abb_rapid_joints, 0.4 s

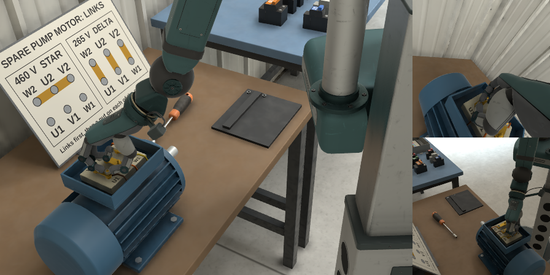R joints -95 46 112 -22 14, -15 575 204, -16 12 -98, 10 99 11, 2, tips 19 35 105, 18 58 107, 7 45 70. Torso joints 774. Base. Camera -720 336 868, 77 5 -64, 1 -100 -6
MoveAbsJ [-95.2,45.8,112.1,-22.0,14.0], vmax, fine, tool0;
g_MoveTo 1.9;
Set_thumb [18.7,34.7,105.4];
Set_index [18.5,58.4,107.5];
Set_middle [6.6,44.8,70.2];
Set_torso [774.0];
Set_base [0.0,0.0,0.0];

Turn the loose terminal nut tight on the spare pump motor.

g_MoveTo 1.6;
Set_thumb [7.3,35.2,105.4];
Set_index [27.8,57.4,107.5];
Set_middle [6.6,44.8,69.4];
